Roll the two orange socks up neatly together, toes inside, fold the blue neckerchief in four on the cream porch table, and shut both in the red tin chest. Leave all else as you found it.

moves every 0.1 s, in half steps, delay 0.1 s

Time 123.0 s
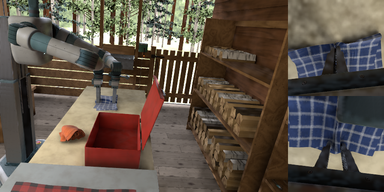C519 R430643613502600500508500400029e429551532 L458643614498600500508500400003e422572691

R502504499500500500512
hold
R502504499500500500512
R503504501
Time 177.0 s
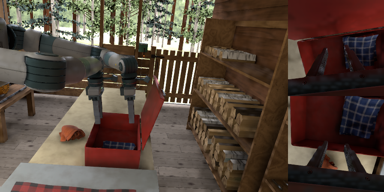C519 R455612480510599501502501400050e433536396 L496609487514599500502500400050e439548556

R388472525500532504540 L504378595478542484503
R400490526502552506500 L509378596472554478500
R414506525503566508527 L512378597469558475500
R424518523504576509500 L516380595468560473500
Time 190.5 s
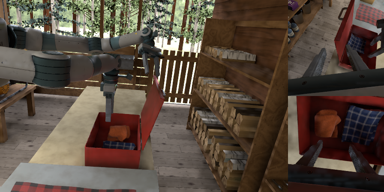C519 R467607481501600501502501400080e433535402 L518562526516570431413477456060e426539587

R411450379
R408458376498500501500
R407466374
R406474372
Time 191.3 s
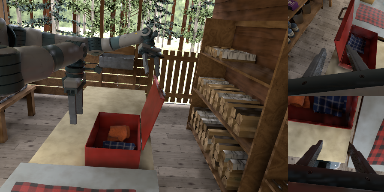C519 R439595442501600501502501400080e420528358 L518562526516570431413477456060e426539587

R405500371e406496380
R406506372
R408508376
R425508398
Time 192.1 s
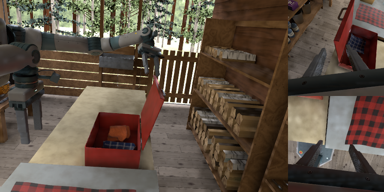C519 R414596407501600501502501400080e391529325 L517562525516571431413477456060e426539587

R497500499
hold
hold
hold
hold
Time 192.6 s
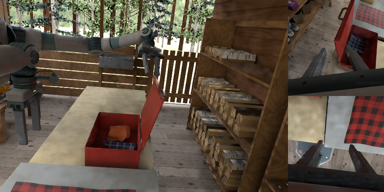C519 R413596407500600500502500400080e391529324 L518562525516571431413477456060e426539587

R497498502
hold
R497498502
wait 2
L500518481
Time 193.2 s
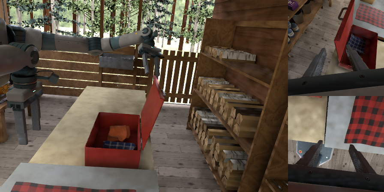C519 R413596407500600500502500400080e391529325 L518562526516571431413477456060e426539587

L504538462
L509556447
L509558444502500499490
L508554450501502497500
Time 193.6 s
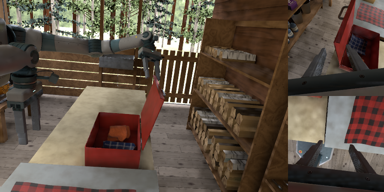C519 R413596407500600500502500400080e391529325 L519568520516571431413477457060e427542585

L504542462503506493478
L498526478502510489500
L490510492503514486494
L468498499504524476500
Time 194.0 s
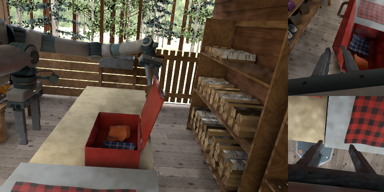C519 R413596407500600500502500400080e391529325 L520576514516571431411481459027e428546582

L445492500507534467500
L426492495510542460500
L417494494511546457500
L418496491511550457500
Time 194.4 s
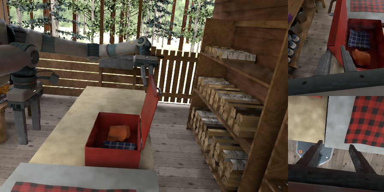C519 R413596407500600500502500400080e391529325 L512575514516571432403499476027e424549588

L421500491511550457505
L424502492511552457500
L426508493512552459505
L426512493512552459500
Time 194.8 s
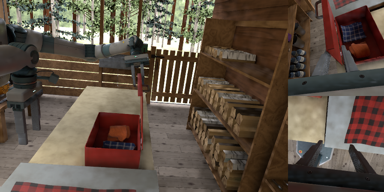C519 R413596407500600501502501400080e391529325 L499575512514572432403524505037e418552596

L426516493512554459504
L425522494512554459500
L424528492511554462506
L421536491511554462500
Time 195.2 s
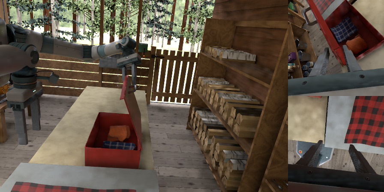C519 R413596407500600500502500400080e391529325 L487578511511574433418544535047e413554601

L420544490511554462506
L417554489511554462500
L415564490510556463506
L418576491509554466500
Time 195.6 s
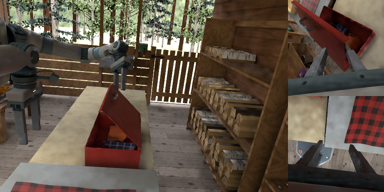C519 R413596407500600500502500400080e391529325 L474586510508576435443557560059e407558605

L425582491508552469504
L435584492509546473500
L445578492507542474500
L455568496505538475500
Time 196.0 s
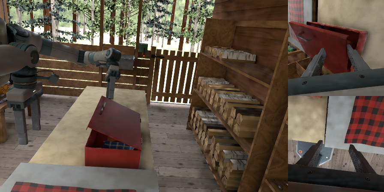C519 R413596407500600500502500400080e391529325 L463600508503578438474561575064e401564608

L463558498504534476500
L473542503501526483500
L483530506501516490500
L492518510
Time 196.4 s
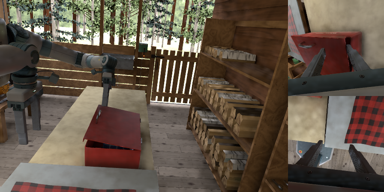C519 R413596407500600500502500400080e391529325 L457609508502579439495561579064e397568610

L498512511
L498508511
L498506511
L498506511
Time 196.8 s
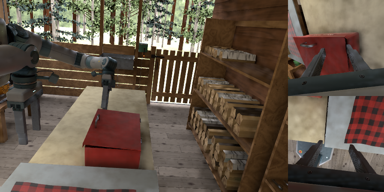C519 R413596407500600500502500400080e391529325 L457612510501579439497561579063e396568611

L499504513e494494506
L499500517
L497496525
L494484535
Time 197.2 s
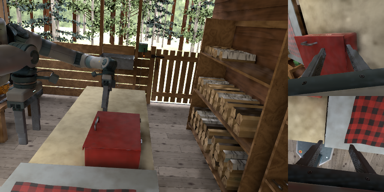C519 R413596407500600500502500400080e391529325 L457613512501579439497561579063e394568612

L491472546
L483450566
L475434583
L467422593
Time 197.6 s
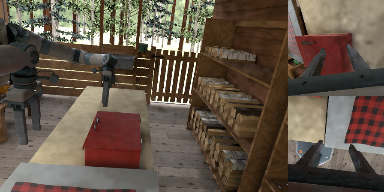C519 R413596407500600500502500400080e391529325 L456608521502579439497561579063e391564616

L463420595
L466428581
L472444563
L481464536
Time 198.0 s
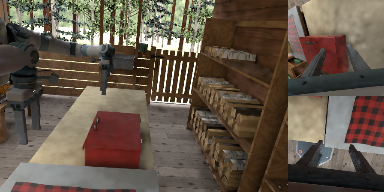C519 R413596407500600500502500400080e391529325 L450596536502579439497561579063e381554624

L487482518
L494492506500500500500
hold
hold
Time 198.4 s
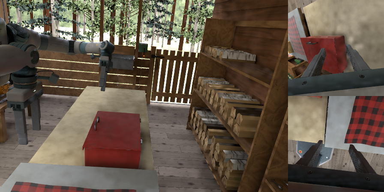C519 R413596407500600500502500400080e391529325 L449593539502579439497561579063e377551627

hold
hold
hold
L498498501
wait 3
L497498499
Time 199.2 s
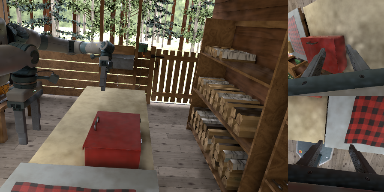C519 R413596407500600500502500400080e391529325 L449593539502579439497561579063e377550627

hold
hold
hold
hold
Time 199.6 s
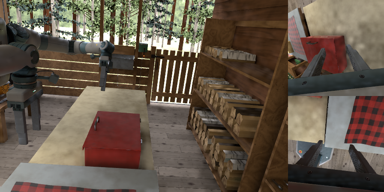C519 R413596407500600500502500400080e391529325 L449593540502579439497561579063e377550627

hold
hold
hold
hold
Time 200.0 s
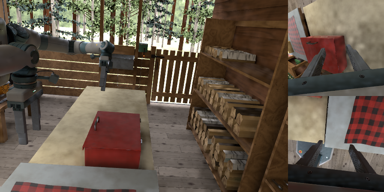C519 R413596407500600500502500400080e391529325 L449593539502579439497561579063e377550627

done
